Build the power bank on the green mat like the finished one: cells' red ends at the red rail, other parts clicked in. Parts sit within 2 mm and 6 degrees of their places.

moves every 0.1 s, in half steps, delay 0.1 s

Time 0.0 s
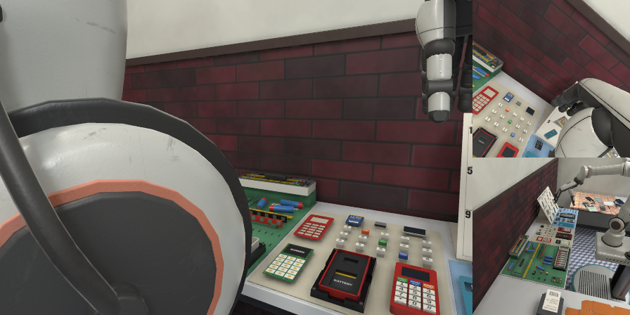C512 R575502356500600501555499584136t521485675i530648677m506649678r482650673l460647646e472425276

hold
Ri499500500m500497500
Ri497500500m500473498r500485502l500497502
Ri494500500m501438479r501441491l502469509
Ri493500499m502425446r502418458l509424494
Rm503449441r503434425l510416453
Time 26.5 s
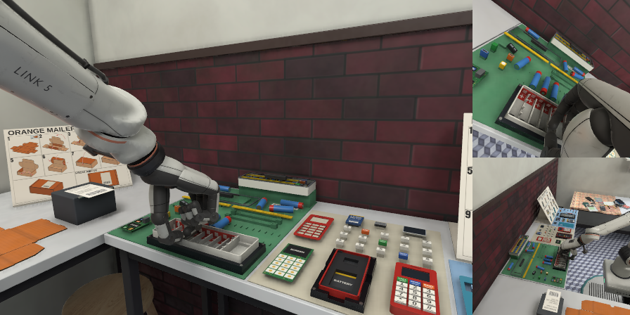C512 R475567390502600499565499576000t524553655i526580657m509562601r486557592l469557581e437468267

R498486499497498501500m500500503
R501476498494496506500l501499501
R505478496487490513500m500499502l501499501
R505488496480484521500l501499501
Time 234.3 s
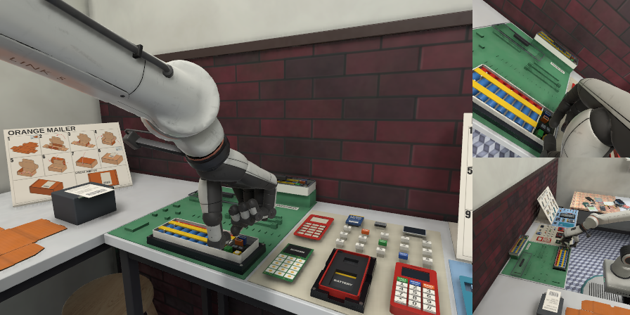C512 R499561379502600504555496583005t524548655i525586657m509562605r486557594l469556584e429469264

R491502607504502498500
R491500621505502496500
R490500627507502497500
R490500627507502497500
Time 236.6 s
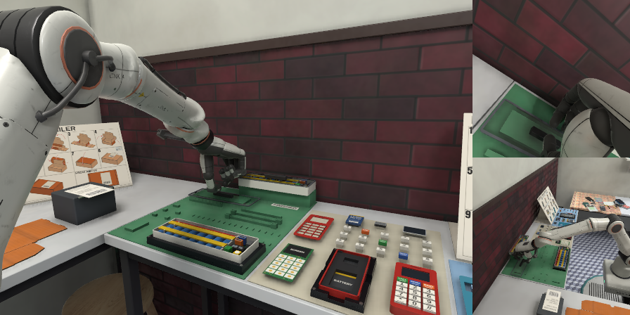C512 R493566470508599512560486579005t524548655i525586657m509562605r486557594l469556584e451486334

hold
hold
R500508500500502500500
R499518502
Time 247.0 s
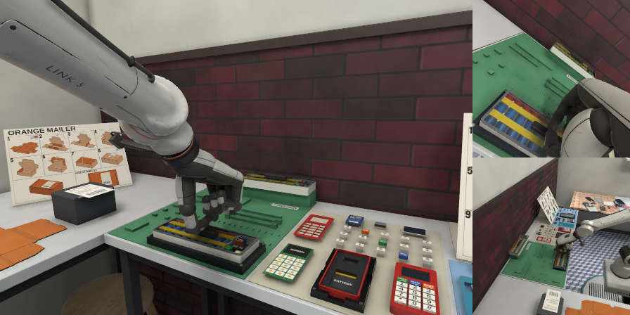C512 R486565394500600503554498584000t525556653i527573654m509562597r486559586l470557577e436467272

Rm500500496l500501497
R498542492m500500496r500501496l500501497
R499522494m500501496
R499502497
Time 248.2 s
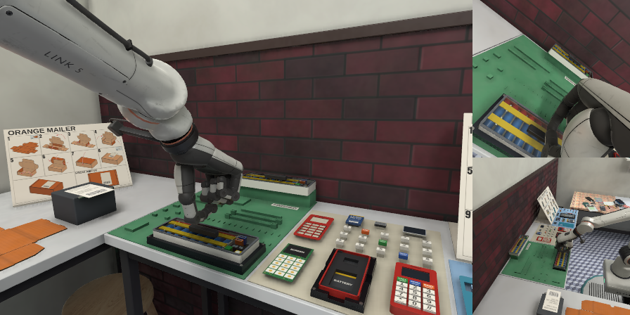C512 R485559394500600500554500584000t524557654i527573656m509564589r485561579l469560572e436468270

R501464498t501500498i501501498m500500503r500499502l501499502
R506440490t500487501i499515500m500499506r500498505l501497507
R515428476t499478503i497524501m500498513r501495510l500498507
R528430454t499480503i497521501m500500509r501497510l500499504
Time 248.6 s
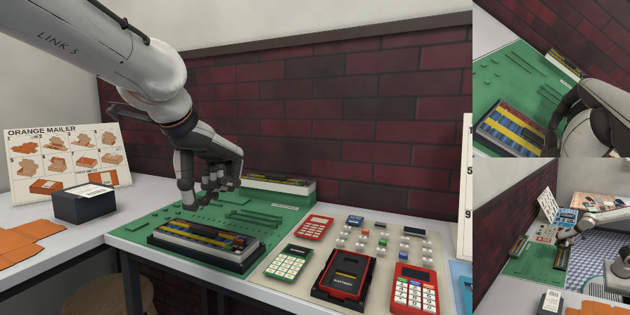C512 R487548391500600501554499584009t524545655i526588656m509562597r486558586l469557578e434468266

R537448436m499500508r500499507l500500502
R534470441t500497498m499500505r499500503l501500502
R524490461t500500498m500499503r499500502l501500502
R512500481i500499500l500500502
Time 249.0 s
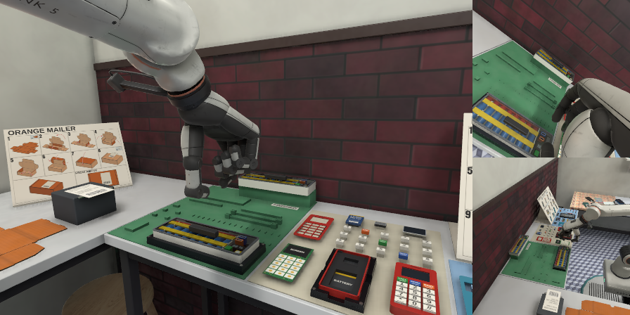C512 R493540380500600502554499584024t523535655i524599656m509562605r486557593l469557581e428470260

R504502493t501501500l500500502
Rl500499502
Rt500501500
Rl501499501
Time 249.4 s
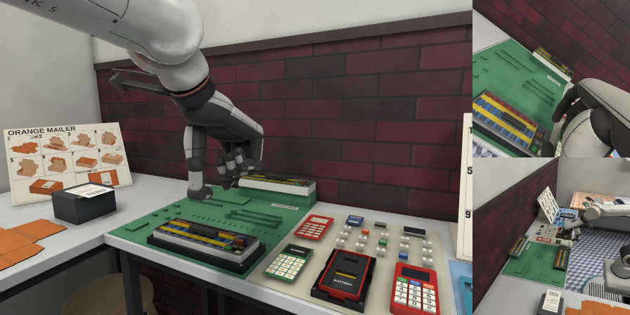C512 R494541379500600501554500584023t524536655i524598656m509562605r486557594l469556583e428470260

Rl501499501
hold
hold
hold
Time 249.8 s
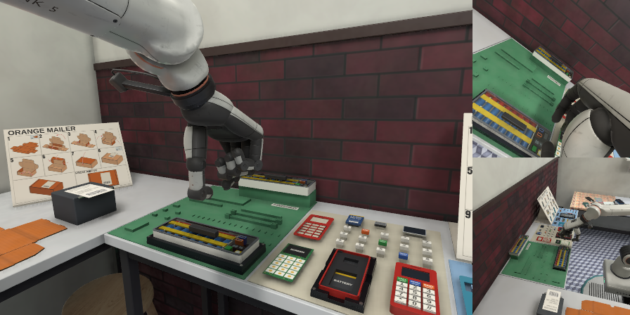C512 R494541379500600501554500584022t524536655i524598656m509562605r486557594l470555584e428470260

hold
hold
hold
hold
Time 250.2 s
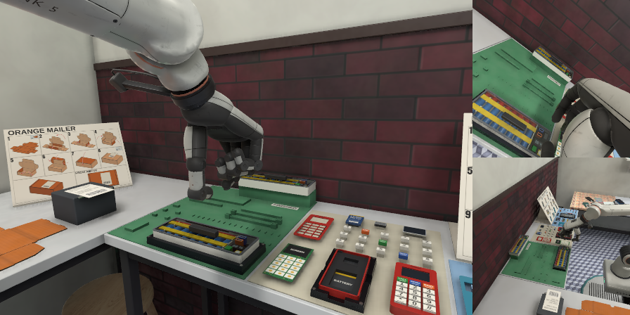C512 R494541379500600501554500584022t524536655i524598656m509562605r486557594l470555584e428470260

done
